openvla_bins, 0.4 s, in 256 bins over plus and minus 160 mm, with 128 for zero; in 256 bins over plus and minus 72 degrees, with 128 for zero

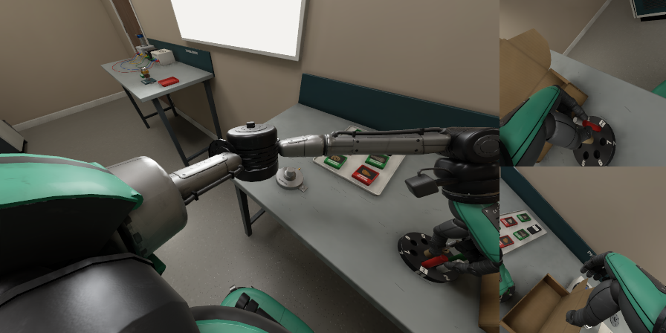R 498 -17 23, 7 69 72, 55 -63 55, 70, tips 15 4 125, 21 89 126, 4 89 125, -12 90 122, -27 88 109. L 371 174 316, 9 71 70, -37 -63 69, 3, tips 15 -34 124, 16 -58 126, 7 -45 63, -10 -43 56, -22 -42 51. Base. Head 33 40. Camera 1292, -7 -69 -72

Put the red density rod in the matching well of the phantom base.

128 128 128 128 128 128 187 128 128 128 128 128 128 128 128 128 128 128 128 128 128 128 128 128 128 128 128 128 30 128 133 128 127 122 128 128 128 129 128 128 129 128 128 129 128 128 128 128 128
